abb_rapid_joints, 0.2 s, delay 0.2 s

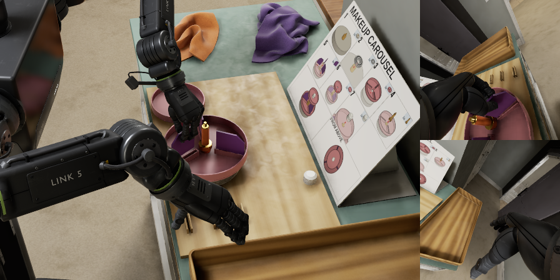R joints -5 118 16 121 95 -55 44, 463 -319 377, 0 0 -100, 100 0 0, 81, tips 13 -10 103, 18 89 104, 3 90 105, -11 90 102, -24 88 86. L joints 99 58 -126 140 37 -43 59, 371 117 140, 0 -1 -100, -71 70 0, 0, tips 13 -33 104, 21 -45 105, 5 -44 106, -9 -35 47, -18 -35 43. Torso joints 830. Base. Camera 517 -969 1205, -6 71 -70, 100 8 0
T_ROB_R: MoveAbsJ [-4.7,118.0,16.4,121.0,94.8,-55.4,43.7], vmax, fine, tool0;
T_ROB_R: g_MoveTo 80.6;
T_ROB_R: Set_thumb [12.5,-10.4,103.3];
T_ROB_R: Set_index [17.8,89.0,104.3];
T_ROB_R: Set_middle [3.3,89.6,105.3];
T_ROB_R: Set_ring [-10.5,89.9,102.2];
T_ROB_R: Set_little [-23.7,87.8,85.8];
T_ROB_L: MoveAbsJ [99.4,58.1,-126.1,139.7,37.4,-42.8,58.8], vmax, fine, tool0;
T_ROB_L: g_MoveTo 0.0;
T_ROB_L: Set_thumb [12.8,-32.7,104.4];
T_ROB_L: Set_index [20.5,-45.0,104.9];
T_ROB_L: Set_middle [4.9,-43.8,105.7];
T_ROB_L: Set_ring [-8.7,-35.0,47.4];
T_ROB_L: Set_little [-18.3,-35.4,42.7];
Set_torso [829.9];
Set_base [0.0,0.0,0.0];

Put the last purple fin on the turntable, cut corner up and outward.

T_ROB_R: MoveAbsJ [-4.6,117.9,16.3,121.1,94.7,-55.3,43.7], vmax, fine, tool0;
T_ROB_L: MoveAbsJ [99.1,57.6,-126.8,139.2,36.3,-41.7,56.6], vmax, fine, tool0;
T_ROB_L: g_MoveTo 0.6;
T_ROB_L: Set_thumb [14.2,-47.9,98.4];
T_ROB_L: Set_index [18.5,-39.4,102.5];
T_ROB_L: Set_middle [4.4,-35.0,101.1];
T_ROB_L: Set_ring [-9.0,-35.3,47.1];
T_ROB_L: Set_little [-18.0,-35.4,42.6];
Set_torso [830.7];
